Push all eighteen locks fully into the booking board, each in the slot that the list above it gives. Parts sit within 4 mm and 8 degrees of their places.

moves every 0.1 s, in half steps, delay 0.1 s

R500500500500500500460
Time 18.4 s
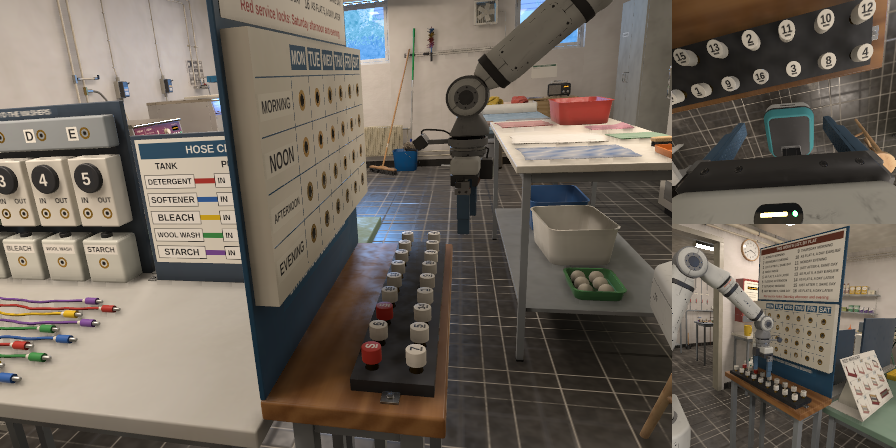C516 R556569471499600501535499594110e629459445

R492500488500500500460
R479498473500498500460
R460498452500496500460
R445498434500494500460
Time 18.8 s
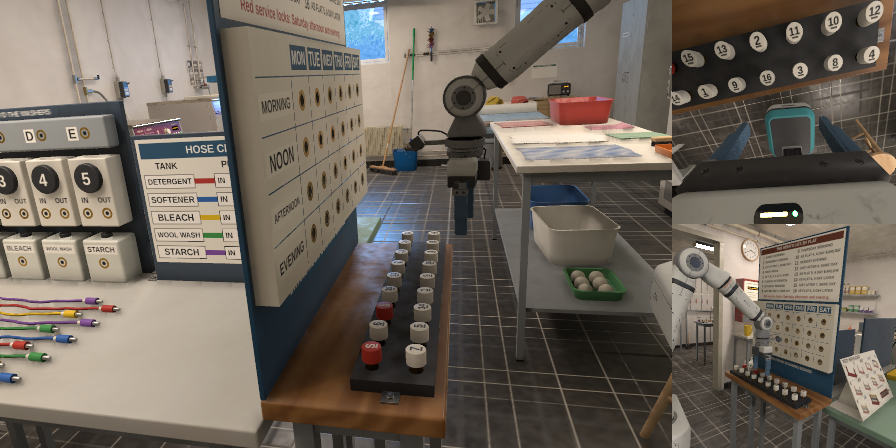C516 R553569467499600501534499594095e628459445

R439502422500494500460
R437508421498492500463
R439516422498492500500
R439526424498490500500
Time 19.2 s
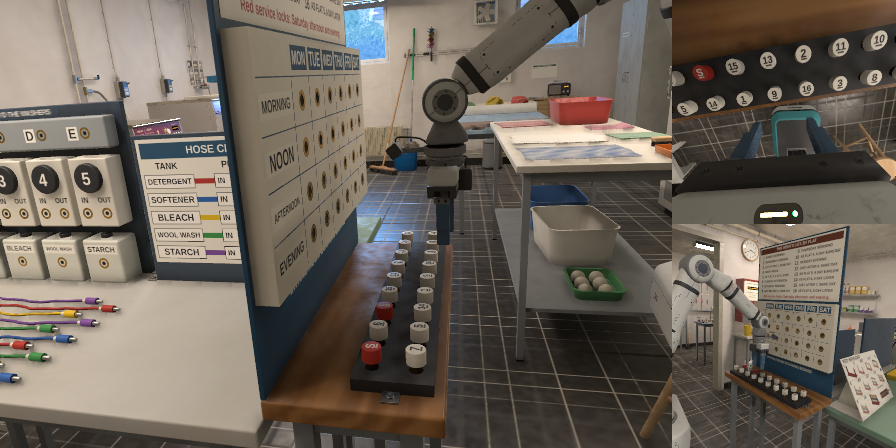C516 R540569452500600501530500595059e620462441

R449538436500490500500
R464544455
R481540477498496500500
R492530490
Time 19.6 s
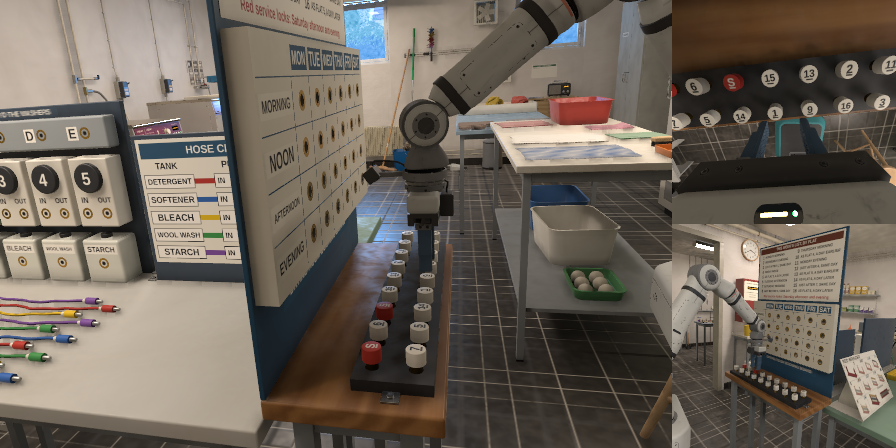C516 R531577441500600501525499597044e609467437

R498518498
hold
hold
hold
R500500498
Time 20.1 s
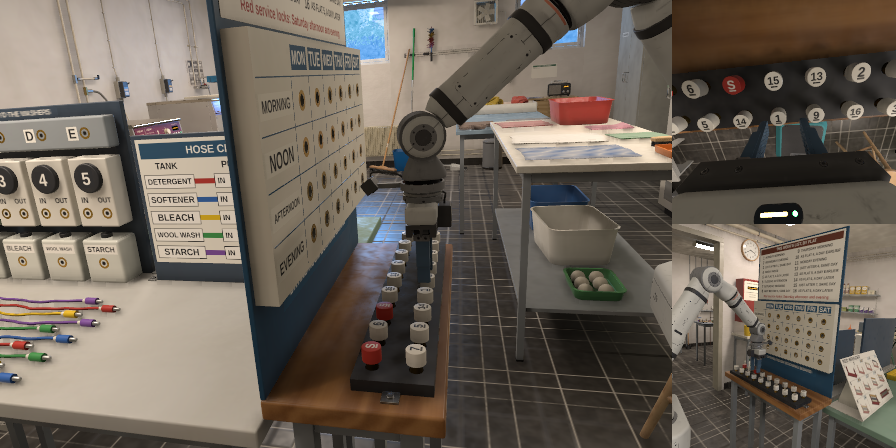C516 R530580440500600500524500597044e606469437

R498508492
R493518486
R494532488
R498538496500502500493
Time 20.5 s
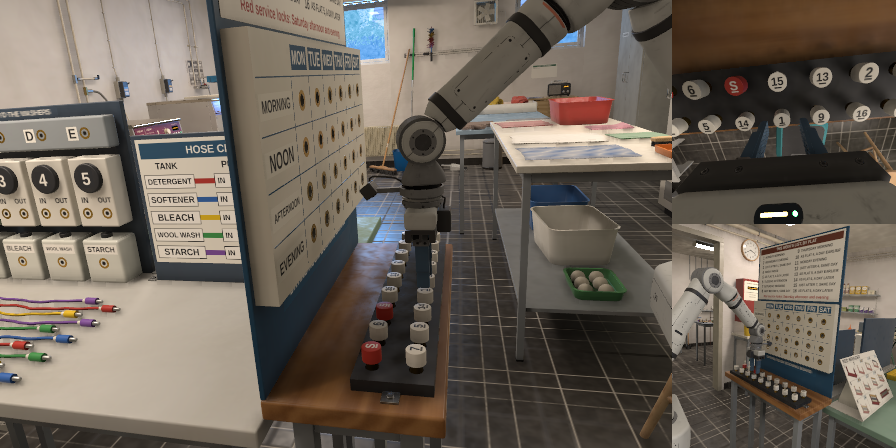C516 R529583438500600500524500597044e605470436

R502538500
R502530500
R500518500
hold
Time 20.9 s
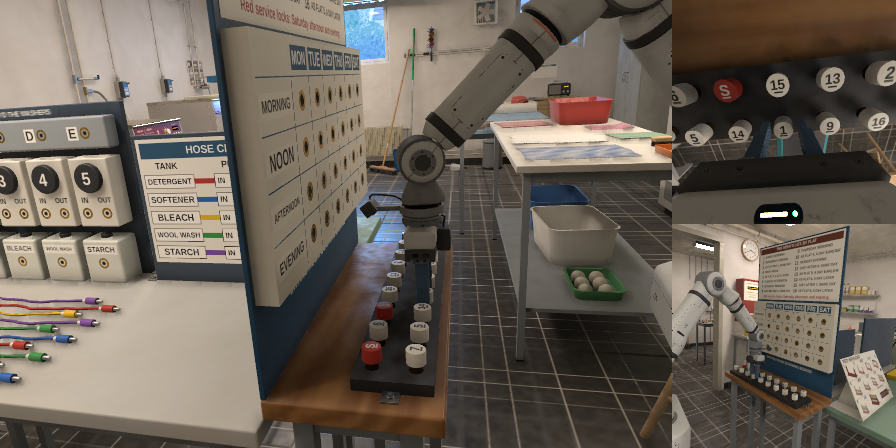C516 R529590438500600500525500597037e601472436

hold
R502500500500500500463
hold
hold
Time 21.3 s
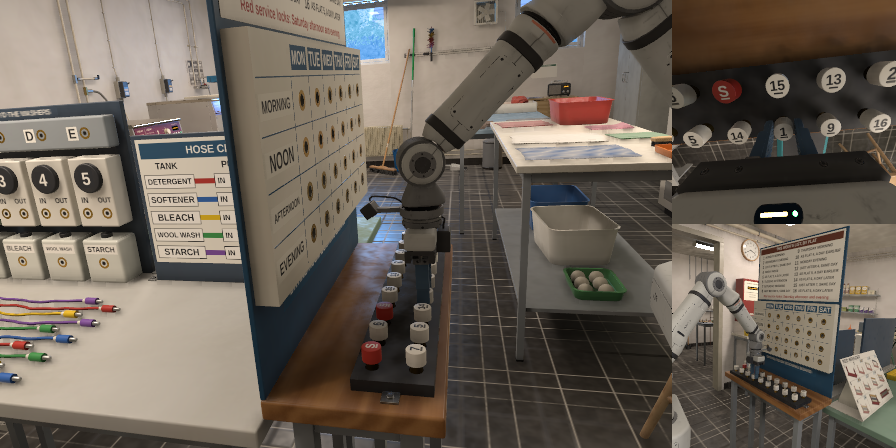C516 R529590438500600500525500597026e601473436

hold
R500494500
R500470500
R500444500500500504500
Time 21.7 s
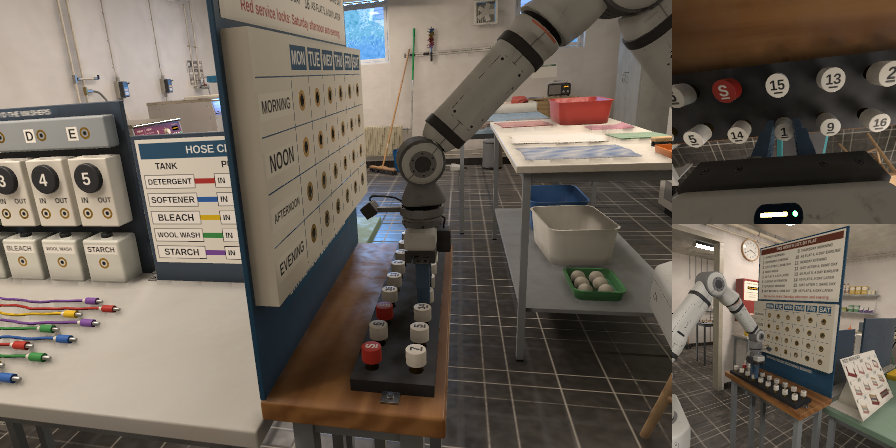C516 R529590438500600500525500597025e601473436

R502432500497500516500
R506436500493500530500
R504438498494498538500
R500436496496498542500
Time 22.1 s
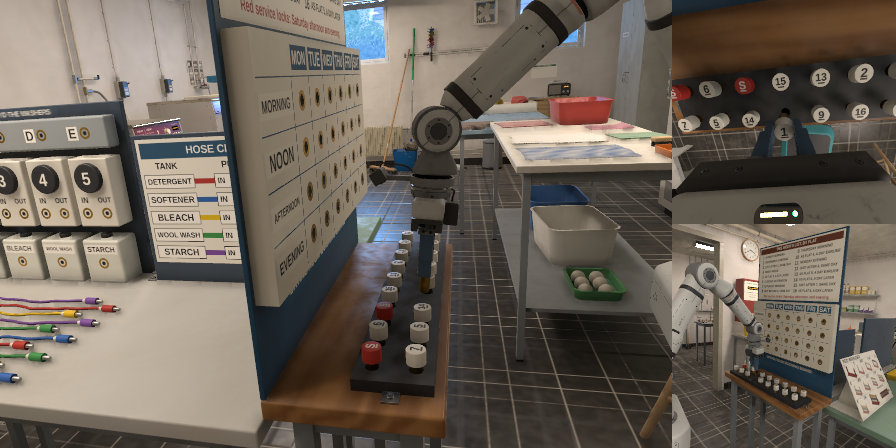C516 R530577438486599497524506597025e611466437

R494432492496500542500
R492428490498500540500
R488426489500498540500
R485426487502498542500
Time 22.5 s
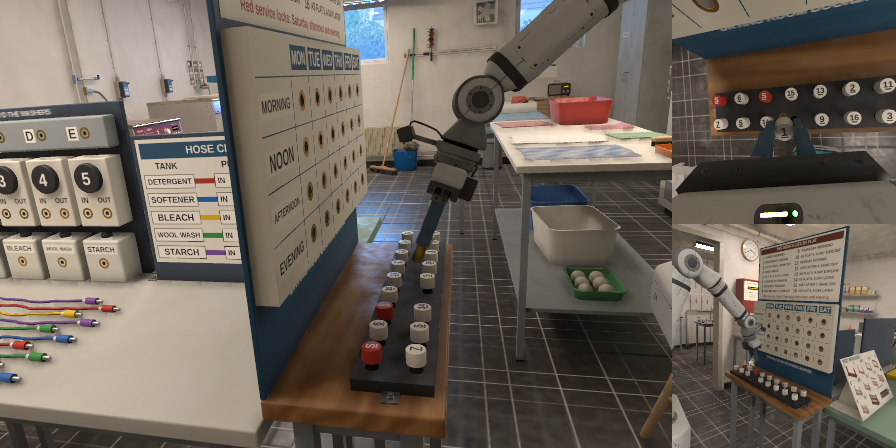C516 R529563436458591495520515597025e628459436

R481424487502498542500
R479420487504498542500
R475420485504500540500
R473420483504500540500
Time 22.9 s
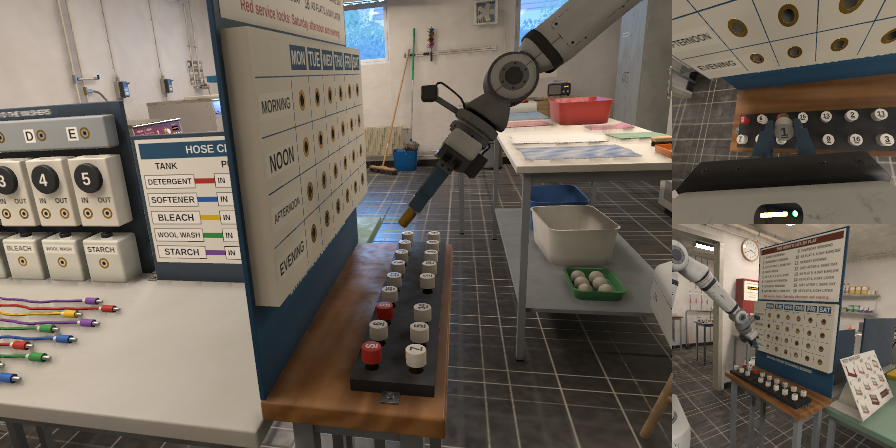C516 R525547434434575496514517598025e642455435

R469418481506500542500
R465416483508502542500
R463416482508504542500
R461418482508506540500
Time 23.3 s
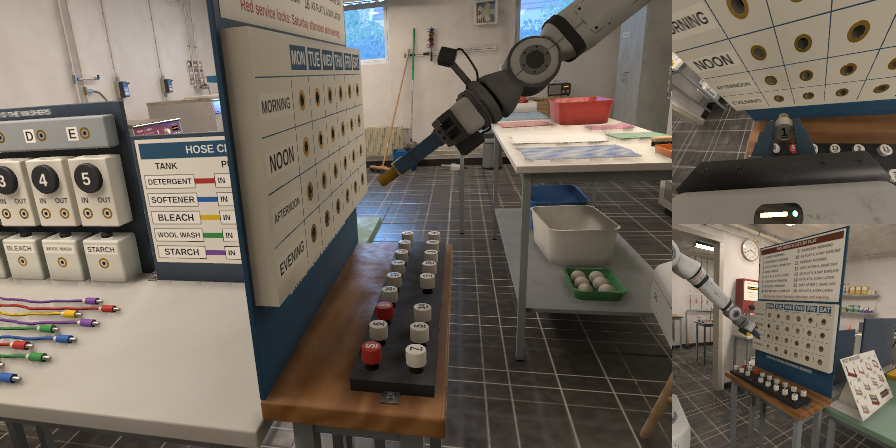C516 R518530430415553499509517598025e649454434

R459422480510506540500
R457424482510508540500
R453432482512512538500
R453440484511514536500
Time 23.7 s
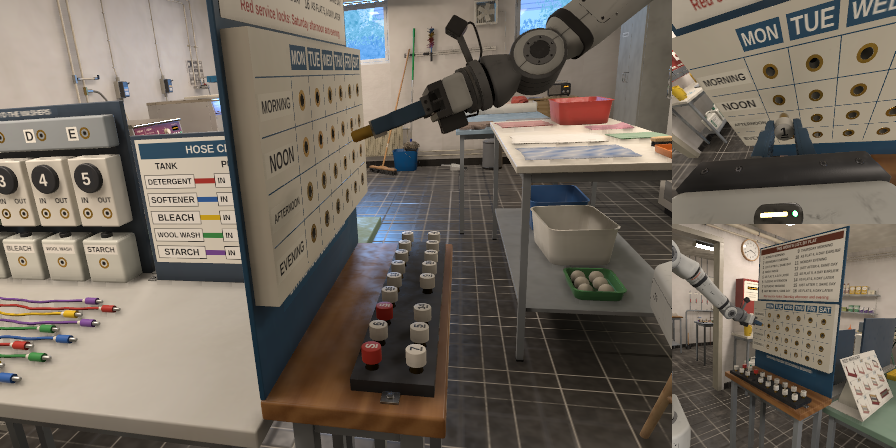C516 R510514427404527507510513599025e648454433

R455454488513516531500
R464468492513516527500
R472482495511514520500
R480492497507512514500
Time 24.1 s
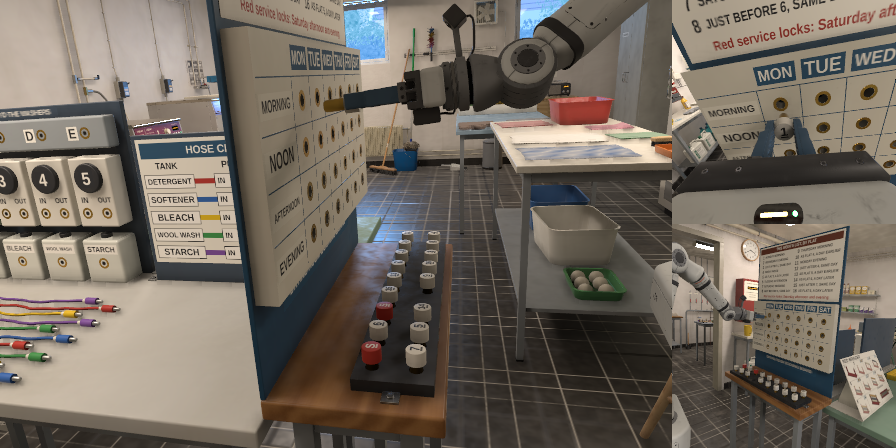C516 R502506424402506519519507598025e639456430

R488498501504508508500
R494500500502506506500
R498500500502502502500
hold
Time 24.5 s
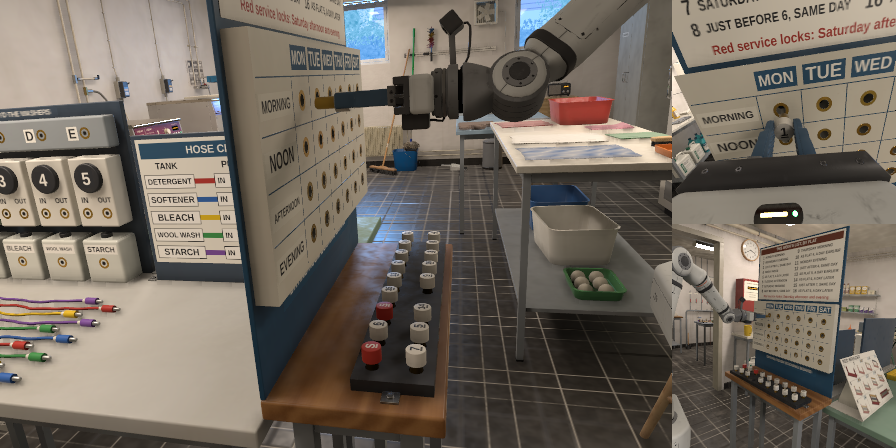C516 R499505424403500524524506597025e634457428

hold
hold
hold
R492494498498498502500
R484490499
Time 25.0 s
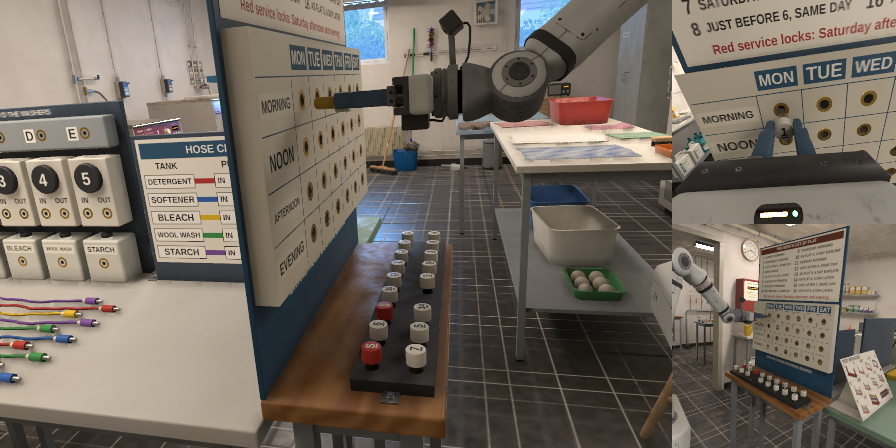C516 R499505424403500524524505597025e633457428

R480492501498498502500
R482496503
R478498505
R472500507
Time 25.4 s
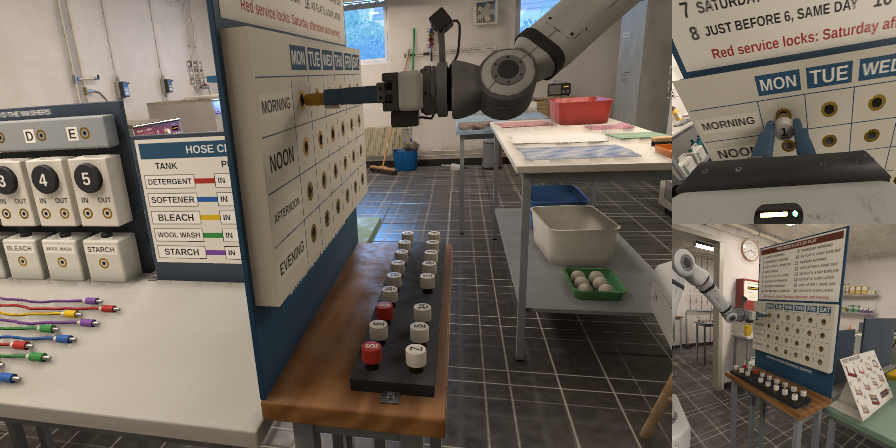C516 R495504424403499523523507597025e631458428

R466502509
R466500509
R474500507
R484500505
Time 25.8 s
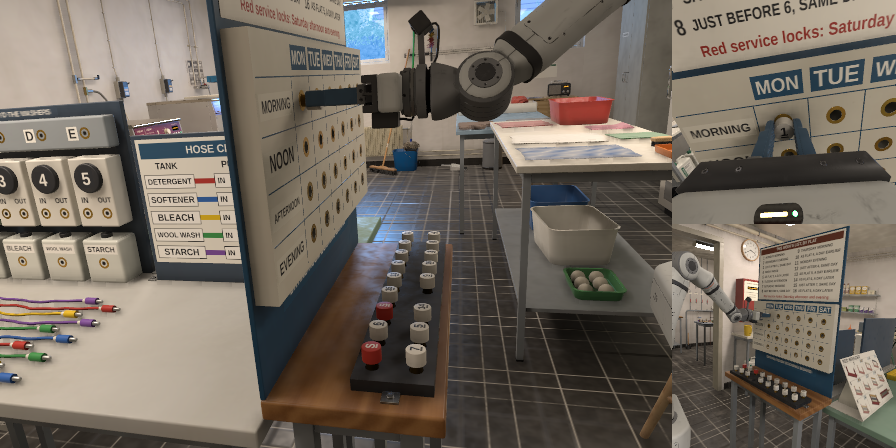C516 R488504426403499523523507597025e626460428

R492500504
hold
R498500502
hold
R498500502500500500512
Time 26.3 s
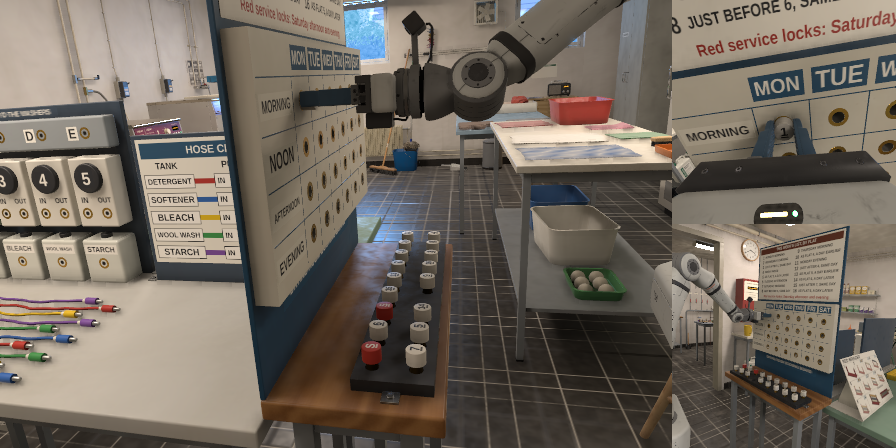C516 R487504426403499523523507597025e624460428

hold
hold
hold
R504498500500498498507
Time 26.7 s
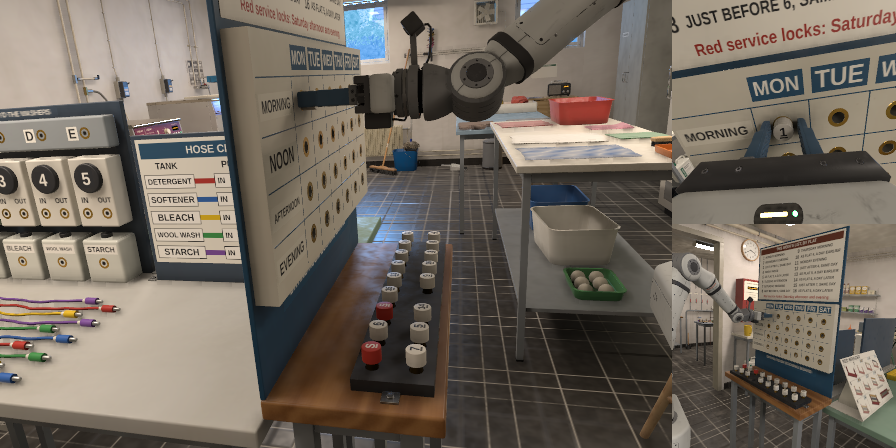C516 R487504426403499523523507597037e624460428

R524498495498492492500
R544500490495484482500
R556508496495478474500
R554520506495478468500
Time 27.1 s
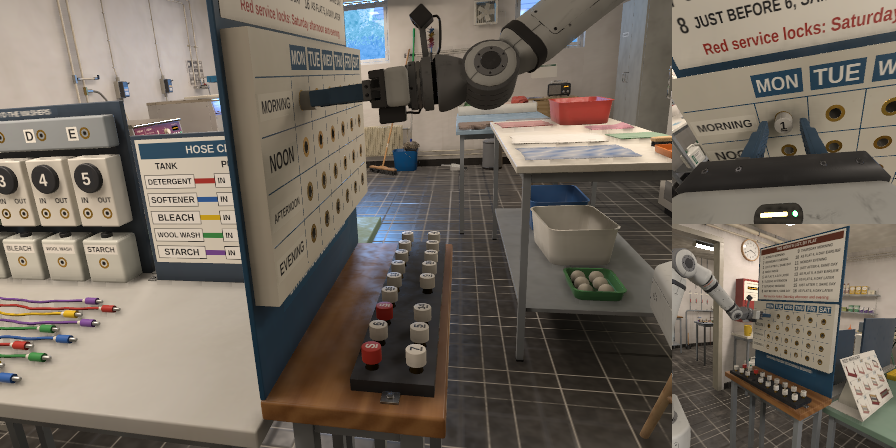C516 R493504425401508515516507598044e630458429

R547540522494484464500
R545552534494488462500
R544564546494494460500
R542572554496498460500
